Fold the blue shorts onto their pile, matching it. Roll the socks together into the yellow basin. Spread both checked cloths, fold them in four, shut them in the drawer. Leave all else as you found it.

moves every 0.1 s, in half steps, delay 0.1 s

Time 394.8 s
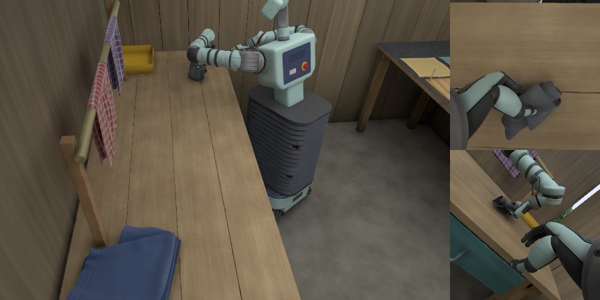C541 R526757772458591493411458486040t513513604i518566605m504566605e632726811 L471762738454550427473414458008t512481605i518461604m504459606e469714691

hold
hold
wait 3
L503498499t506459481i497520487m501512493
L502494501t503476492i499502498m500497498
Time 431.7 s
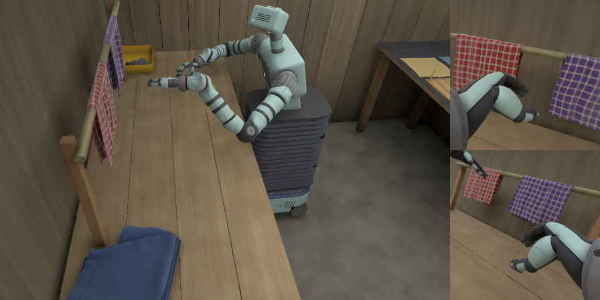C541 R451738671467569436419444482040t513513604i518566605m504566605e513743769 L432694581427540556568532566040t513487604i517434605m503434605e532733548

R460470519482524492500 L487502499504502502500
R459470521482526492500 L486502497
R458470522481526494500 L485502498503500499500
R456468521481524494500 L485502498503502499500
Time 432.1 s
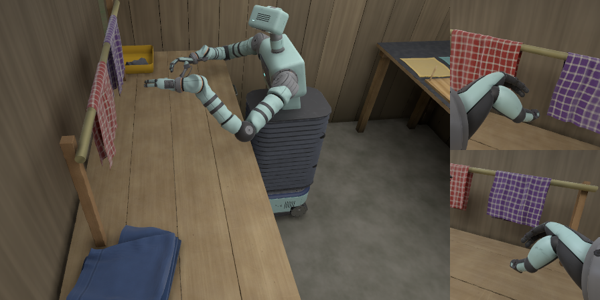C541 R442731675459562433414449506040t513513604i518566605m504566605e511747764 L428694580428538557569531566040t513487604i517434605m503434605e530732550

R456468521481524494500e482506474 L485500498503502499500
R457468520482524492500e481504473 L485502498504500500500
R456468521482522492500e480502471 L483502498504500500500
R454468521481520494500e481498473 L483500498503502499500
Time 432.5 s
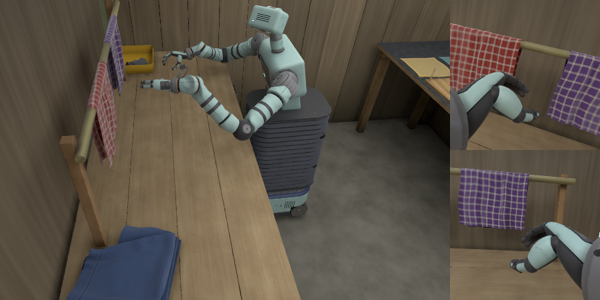C541 R431724680451555432414457527040t513513604i518566605m504566605e507747758 L424695580428537559570529566040t513487604i517434605m503434605e528732552

R451466523482512495500e482488483 L482502499504502500500
R448466524484502496500e483478493 L480504498506502501500
R446462523483498498500e480472498 L479504500506502501500
R444462524481498497500 L478504499506502501500
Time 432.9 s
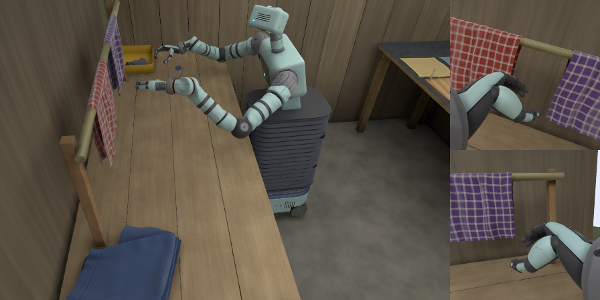C541 R419716685450547427414464536040t513513604i518566605m504566605e503743756 L420695580430535562571527565040t513487604i517434605m503434605e526731554

R441462524481500497500 L476504498507502499500
R438460525483500498500 L475502500507502499500
R438460525483498498500 L472502501506502501500
R435458526483498498500 L472504501506502501500
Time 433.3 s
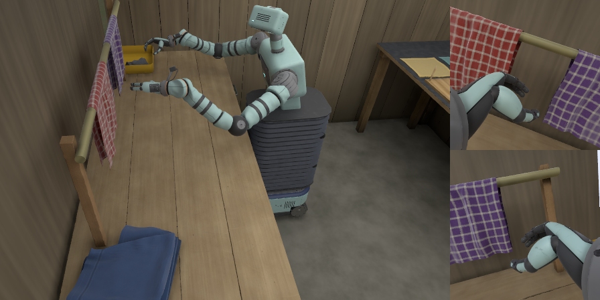C541 R405708690453539421412472539040t513513604i518566605m504566605e498735754 L413696579431532565572523565040t513487604i517434605m503434605e522729557

R432458524483498498500 L470504500506500501500
R435460523483500498500 L470504500506500501500
R446466518486500497500 L477502501504502500500
R463476514489500499500 L486502501503502499500
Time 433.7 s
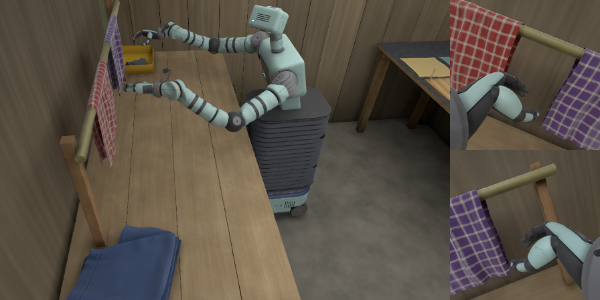C541 R391699694455530416411479541040t513513604i518566605m504566605e492726749 L407697580432529567573520565040t513487604i517434605m503434605e518727561

R482486508 L496500500
hold
hold
hold
hold
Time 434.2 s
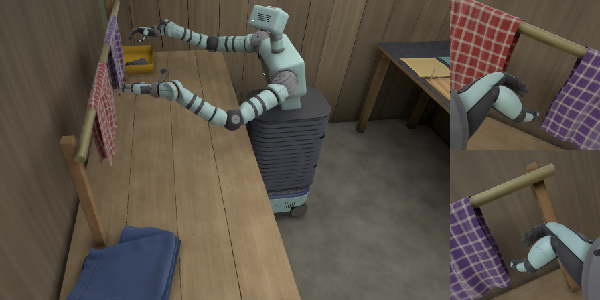C541 R388697695455528415411480541040t513513604i518566605m504566605e491724747 L406697580432528568573520565040t513487604i517434605m503434605e518726561

hold
R504500497 L503498499
hold
R503500499
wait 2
R498506495t500505500i500495500m500495500 L498504504t500495500i500505500m500505500
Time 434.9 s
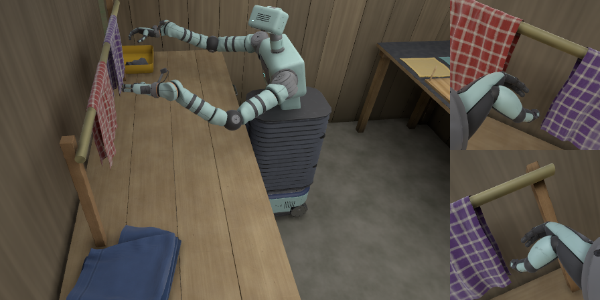C541 R388698695454528415411480541040t513513604i518566605m504566605e491724747 L406697580432528568573520565040t513487604i517434605m503434605e518726561

R495514488 L493510508
R493522484i500495500m500495500 L488516514i500505500m500505500
R490526481t500503500i500498500m500498500 L483520518t500497500m500501500
R489530478t501513497i500492498m500495498 L482522520t501486497i500509498m500504499
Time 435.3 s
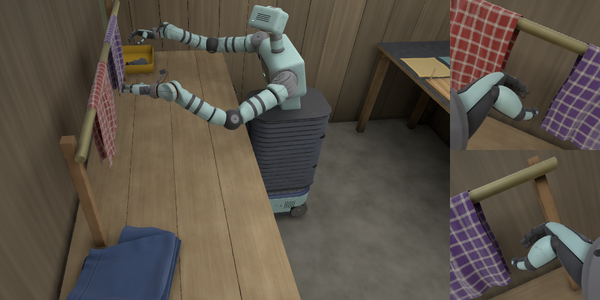C541 R387701692455528415411480541030t513517604i518561605m504561606e490725744 L403700582432528568573520565030t513482604i517440605m503439605e516727564

R488530475t500501500i500499500m500499500 L482524520t500499500i500502500m500501500
R488528475t500508498i500494499m500496499 L482524520t500491498i500507498m500504499
R488526475t499495501i500503501m500502501 L482524520t499506502i500496501m500499501
R488526475 L482524520
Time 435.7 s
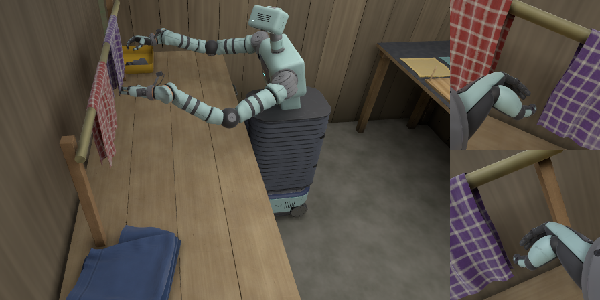C541 R384708687455528415411480541019t513525603i518556604m504557605e489727739 L399706586432528568573520565018t513475603i517446604m504442604e513728569

R488528475 L482522520
R488528475 L481522522502498501500
R487526474 L481524522t500501500
R488524473 L481524522500500500500
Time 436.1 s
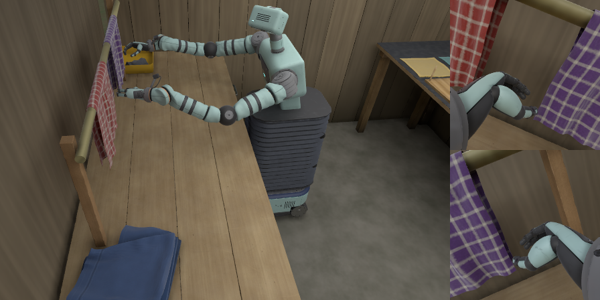C541 R380714681455528415411480541027t513519604i518559605m504560605e487727733 L394711590432528568573520566027t512481605i517441605m503440605e511728574

R489524474 L481522522
R491518479 L486518517
R494512485 L491514513
R499506493 L496506507
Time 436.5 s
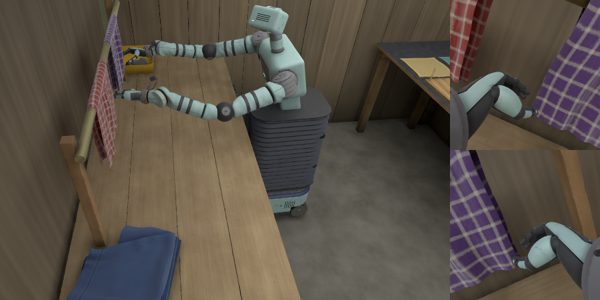C541 R377719676455528415411480541028t513519604i518559605m504560605e486726727 L390716594432528568573520565028t512481605i517441605m503440605e508726578

hold
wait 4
R504498500
hold
R504498500
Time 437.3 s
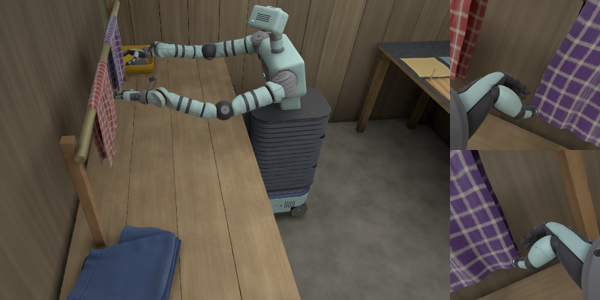C541 R377719676455528415411480541028t513519604i518559605m504560605e486726727 L389716595432528568573520565028t512481605i517441605m503440605e508726579

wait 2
R505498498 L499500502
R507498495 L494500503
R508500493 L491500509
R509500491 L490500510
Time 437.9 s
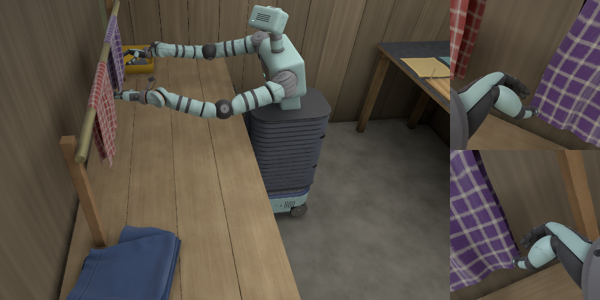C541 R378719675455528415411480541028t513519604i518559605m504560605e487727727 L388716595432528568573520565028t512481605i517441605m503440605e507723581

R509500489 L492500510
R509500487 L498500512
R508502486 L501502514
R506502485 L501500514
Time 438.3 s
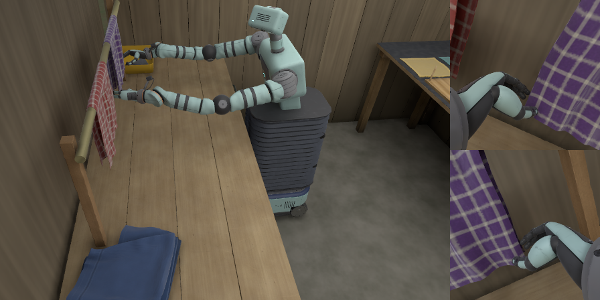C541 R379720672454528415411480541028t513519604i518559605m504560605e487728726 L386717598432528568573520565028t512481605i517441605m503440605e505721584

R506500485 L502500517
R507502483 L504502518
R507504483 L505502519
R507504483 L505502519
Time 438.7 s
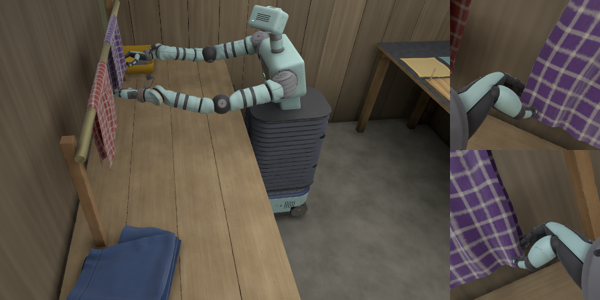C541 R379720669455528415411480541028t513519604i518559605m504560605e487729723 L386718601432528568573520565028t512481605i517441605m503440605e505722586

R506502485 L505502516
R504500489 L504502514
hold
L505500503
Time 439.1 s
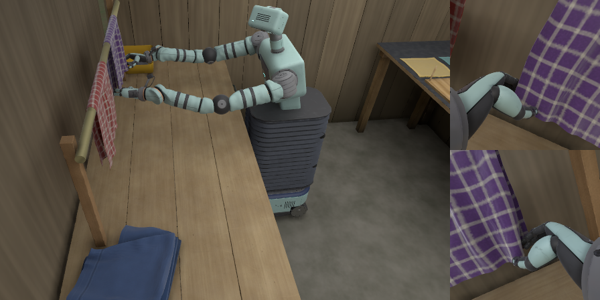C541 R380721666455528415411480541028t513519604i518559605m504560605e487730721 L386718605432528568573520565028t512481605i517441605m503440605e505723587

hold
hold
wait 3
L506498501
hold
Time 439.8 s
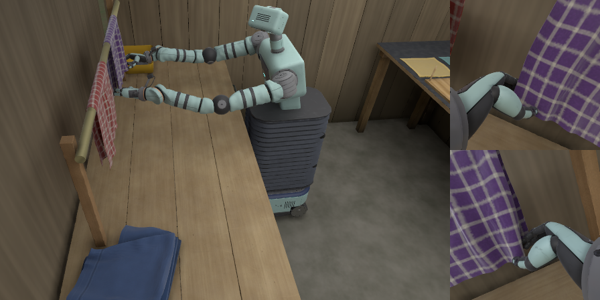C541 R380721666455528415411480541028t513519604i518559605m504560605e487730721 L386718605432528568573520565028t512481605i517441605m503440605e505724587

hold
hold
R503498506
R501498514
R500498521
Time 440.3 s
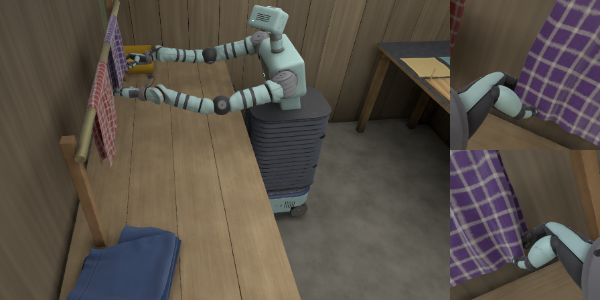C541 R380721667455528415411480541028t513519604i518559605m504560605e487730722 L386718605432528568573520565028t512481605i517441605m503440605e505724586

R500496525
R499496522
R500498516e497488514
R499498511
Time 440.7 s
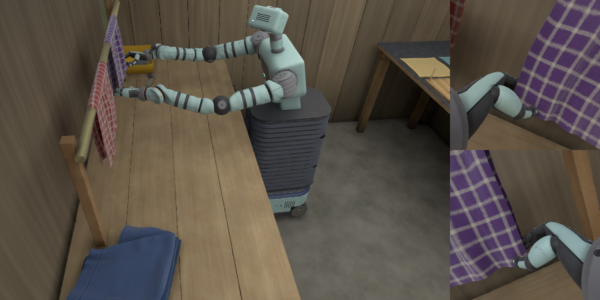C541 R379721672455528415411480541028t513519604i518559605m504560605e487728726 L386718605432528568573520565028t512481605i517441605m503440605e505724586

R496498507
R494500503
R493498501
hold
